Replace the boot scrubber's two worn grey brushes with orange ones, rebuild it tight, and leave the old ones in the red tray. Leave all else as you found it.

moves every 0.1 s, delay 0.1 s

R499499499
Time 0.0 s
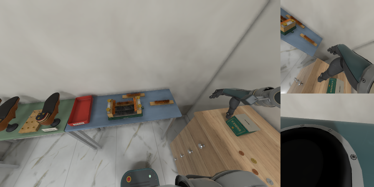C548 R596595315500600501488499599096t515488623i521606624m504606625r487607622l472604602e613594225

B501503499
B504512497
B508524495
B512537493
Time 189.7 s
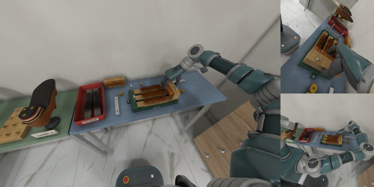C548 R544602356499600501403499477052t515513624i524580625m506580626r490542556l478542551e602554291

hold
Rt501511499i499494499m500496499
Rt499500500i500499500m500500501
Rt500499500i500501500m500501500
Rt500499500i500502500m500502500
Rt500499500i500502500m500502500
Rt500498500i500503500m500503500
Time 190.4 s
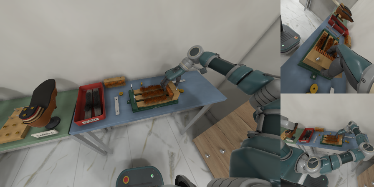C548 R544603356499600501403499477057t515510625i524582625m506582626r490542556l478542551e602554292

Rt500494500i500506500m500506500r500500503l500499501
Rt500496500i500505500r500499504l501497503
Rr500497504l501498505
Rr500499505l500499503
Rr500499505l500500502
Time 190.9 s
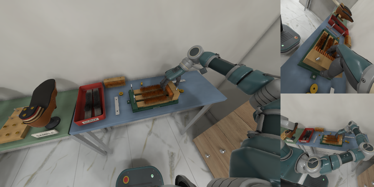C548 R544603356499600501403499477066t515506625i524587625m506588626r490541560l479539554e603554292

Rr500500504l500500502
hold
Rr500500501l500500502
R499494499r500500501
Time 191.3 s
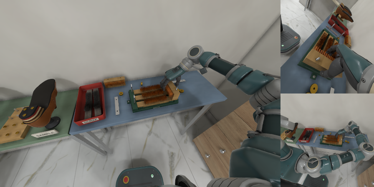C548 R544603356499600501403499477067t515506625i524587625m506588626r490540565l478539557e603554292

R499486499l501500502
R499479499
R499477498
R497476499500501500500
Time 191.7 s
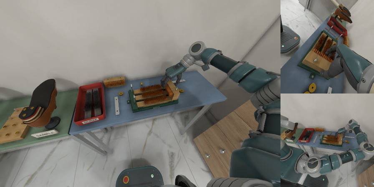C548 R544597356499600501403499477067t515506625i524587625m506588626r490540566l479539559e602553292

R494477500500503500500
R481478503502509501500
R463480506505517502500e499489500
R448484508507525503500
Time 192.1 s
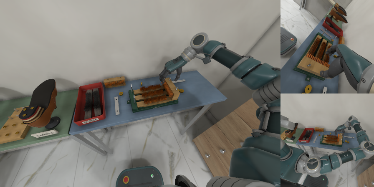C548 R539588357498600503401498486067t515506625i524587625m506588626r490540566l479539560e602550292

R440488509508529503500
R437493510507530505500
R437496511508530506500
R440500510508530507500m500499500e482484515
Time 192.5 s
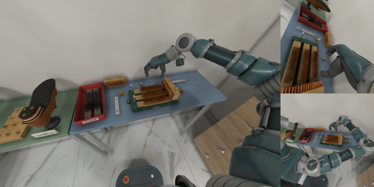C548 R515583362496599514404492526067t515506625i524587625m506588626r490540566l479539560e600545294

R443502509507528507500e476484519
R444505508506526507500e470500525
R443509509507526508500e464520530
R441513510507527510500e456527532
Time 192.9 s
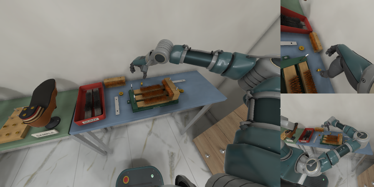C548 R492585366494597524422481560067t515506625i524587625m506587626r490540566l479539560e590541302

R439517510507528511500
R439521510507528511500
R442526509507527511500
R447529509506525511500e434533517
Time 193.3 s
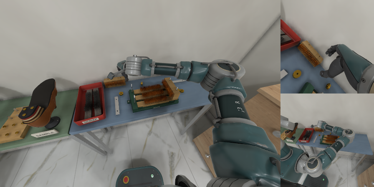C548 R468592371491593535454465582067t515506625i524587625m506587626r490540566l479539560e569551315

R459526506505519509500
R473520503504512506500
R487512501502507503500
hold
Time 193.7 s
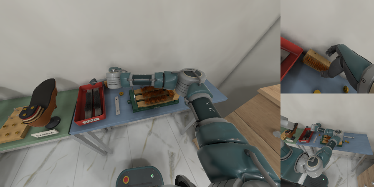C548 R454601374490590542479457588067t515506625i524587625m506587626r490540566l479539560e548563319

hold
hold
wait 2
R500501499
hold
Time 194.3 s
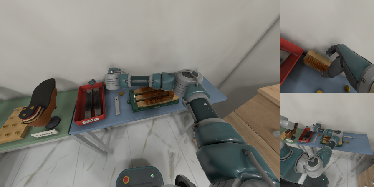C548 R453602374490590542481457588067t515506625i524587625m506587626r490540566l479539560e546564319

hold
hold
R498505502
R497511504
R497513505
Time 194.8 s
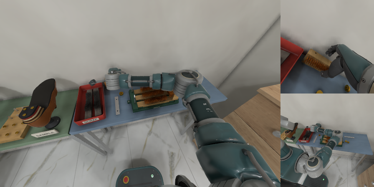C548 R453603374490590542481456588067t515506625i524587625m506587626r490540566l479539560e546565319

R497511505
R498509504
R499507502
R499504501
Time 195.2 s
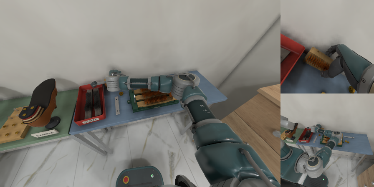C548 R452608377490590542480457588066t515506625i524587625m506586626r490540566l479539560e544568319

Rm500502499
hold
Rm500503500
Rt500502500i500497500m500501500
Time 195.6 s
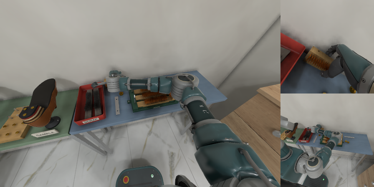C548 R452609377490590543481456588066t515506625i524587625m506585625r490540566l479539560e544568319

Rt500504500i500495500
Rt500504500i500496500
R500502500t500501500i500499500m500499500
Rt500505500i499498500m500497500r500500498l500500499
R501503497r500500497l500500497
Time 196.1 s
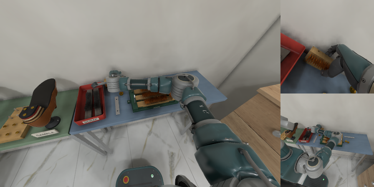C548 R452609377490590543481456588061t515509625i524585625m506584625r490540566l479539560e544568319

R502504494t500506500i500495500m500496500r500500497
R505504491t500505500i500494500m500494500r500500497l500500497e505498500
R506504488t500497500i500497500m500498501r500500502l500500502
R508504487m500497501r500500502l500500502
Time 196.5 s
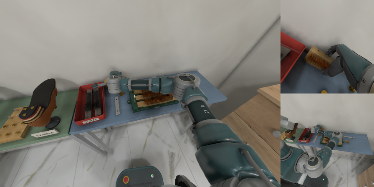C548 R453609375489589543481455587054t515515625i524584625m507585625r490540562l479539556e545568319

R508504486m499497500
R509504486i500497500m499495500r500500502l500500502
R509504486i500496500m499494500
R506503490i500495500m499493500
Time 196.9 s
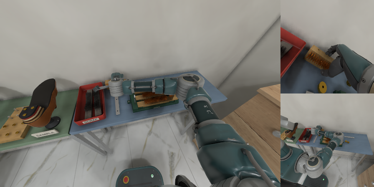C548 R457609371489589543481455587060t515511625i524585625m507587626r490540566l478539559e549568318

Rm499493499
R500504498i500495500m499493499
Rm500493499
R500502498t500496500i499500500m500497500
R500494498i499502500m500498500
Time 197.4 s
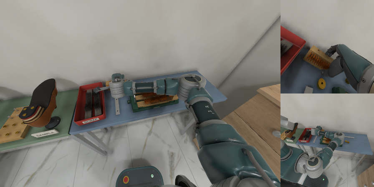C548 R458609369489589543481455587059t515510625i524583625m506585625r490540566l478539560e551569318

R500482498e500487502
R499462499i500503500m500499499e501477503
R499447499499500500500m500503500e501470503
R498439500498500500500i501502500m500504500e499466503
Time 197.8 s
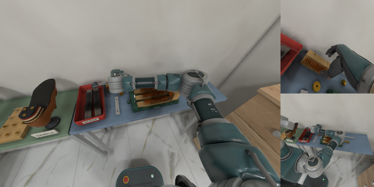C548 R458599369490590542481456588063t515507625i523586625m506583625r490540566l478539560e551564319

R499440501496501499500
R498452501494501498500m500502500
R497469502491501498500
R497499503489501498500
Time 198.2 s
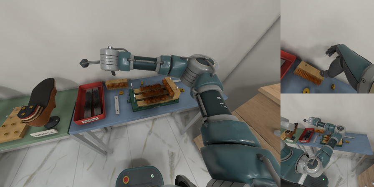C548 R457576369492593536481463591065t515507625i524587625m506587625r490540566l478539560e550549319

R497525504487502498500
R497547504485502497500e488516502
R497554505484502497500
R496548503484502497500
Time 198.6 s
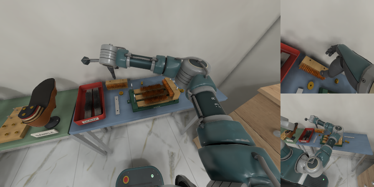C548 R457589371496598517482483597066t515507625i524587625m506587625r490540566l478539560e546552320

R497535503486502497500
R498516501492501498500
R499505500
hold
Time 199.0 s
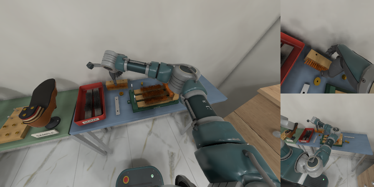C548 R456601371499600500484499599066t515507625i524587625m506587625r490540566l478539560e540558320

R499499499500500500500
hold
hold
R500506498
R500512498501499500500
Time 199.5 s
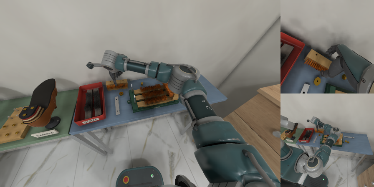C548 R456601371499600500484500599066t515507625i524587625m506587625r490540566l478539560e540559320

R500516498
R499516498
R499516498
R499514499
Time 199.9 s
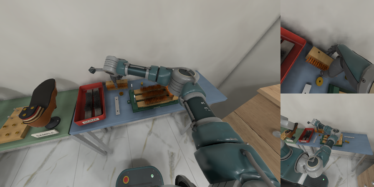C548 R456608371499600501483499599066t515507625i524587625m506587625r490540566l478539560e541562320

R499509499
hold
hold
hold
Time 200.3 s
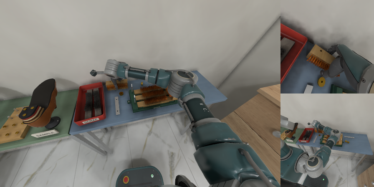C548 R456611371499600501483499599066t515507625i524587625m506587625r490540566l478539560e541564319

hold
hold
R500499499
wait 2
R499499499
hold
Rt500502500i500497500m500497500
Rt500508500i500492500m500492500
Rt500511500i500488500m500488500
R499499499499500499500t501500500i500499500m500499500
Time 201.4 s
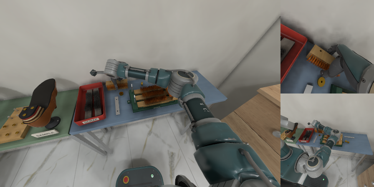C548 R456611371499600501483499599060t515509625i524584625m506584625r490540566l478539560e541564319

Rt501504500i499499500m500500499r500500499l501500499
Rt501513499i499496500m500497499r500500497l501500497
Rt501520497i499491499m500492498
R500500499t501517498r500500497l501500497
